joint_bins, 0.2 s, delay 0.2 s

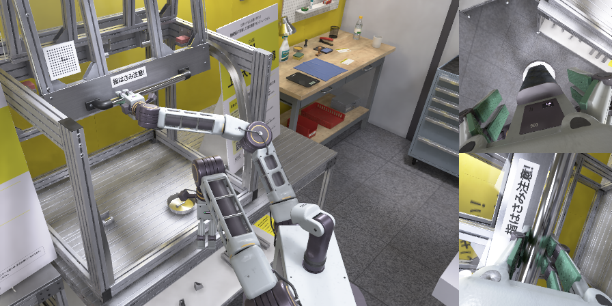R joints -23 137 28 71 -125 65 -17, 694 -666 731, 54 -83 -14, -10 10 -99, 29. L joints 155 15 -103 86 -29 101 -110, 352 -43 624, 0 0 -100, 0 -100 0, 112. Torso joints 345. Camera 353 877 1555, -5 -82 -57, -100 2 5

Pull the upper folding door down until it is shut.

144 121 132 155 131 151 129 43 128 127 128 127 128 128 128 255 127
